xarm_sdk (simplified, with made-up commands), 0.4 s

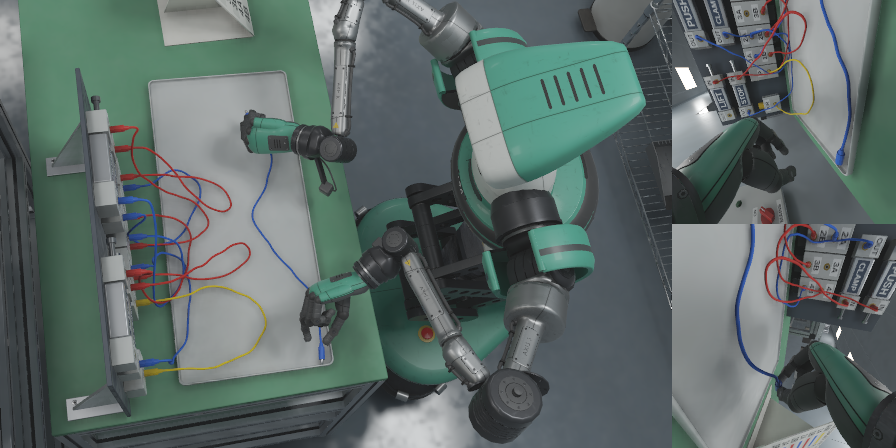R 529 -211 62, 17 -83 -53, 98 18 4, 0, tips 10 38 123, 17 57 125, 7 45 63, -10 43 56, -22 42 51. L 485 249 97, 31 79 -52, -94 34 -4, 9, tips 15 -31 124, 15 -65 126, 7 -44 75, -10 -40 66, -22 -39 60. Base. Camera 720 570 1592, -19 -33 -93, -97 20 13
right.set_servo_cartesian([528.7, -210.9, 61.6, 175.2, 57.5, 96.2])
right.set_gripper_position(0)
right.move_thumb(9.6, 38.2, 123.4)
right.move_index(17.1, 56.6, 125.1)
right.move_middle(7.0, 44.8, 63.4)
right.move_ring(-10.3, 43.4, 55.8)
right.move_little(-21.8, 42.0, 50.9)
left.set_servo_cartesian([485.0, 248.9, 96.7, -175.4, 58.3, -106.1])
left.set_gripper_position(78)
left.move_thumb(15.2, -30.6, 124.4)
left.move_index(15.1, -65.0, 125.8)
left.move_middle(6.6, -43.8, 74.7)
left.move_ring(-9.7, -40.2, 66.2)
left.move_little(-21.6, -38.7, 59.8)
base.move(0.0, 0.0, 0.0)

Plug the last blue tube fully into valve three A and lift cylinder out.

right.set_servo_cartesian([527.8, -211.8, 13.8, 175.1, 57.8, 93.2])
right.move_thumb(14.8, 43.2, 122.5)
right.move_index(17.1, 52.6, 124.1)
right.move_middle(6.5, 44.8, 62.9)
right.move_ring(-10.4, 43.5, 55.5)
right.move_little(-21.4, 42.0, 50.9)
left.set_servo_cartesian([474.9, 248.7, 56.6, -175.7, 57.8, -98.7])
left.set_gripper_position(79)
left.move_thumb(15.0, -30.1, 124.4)
left.move_index(15.0, -65.3, 125.9)
left.move_middle(6.6, -43.7, 74.2)
left.move_ring(-9.8, -40.2, 66.0)
left.move_little(-21.3, -38.8, 59.5)
base.move(0.2, 0.0, 0.0)
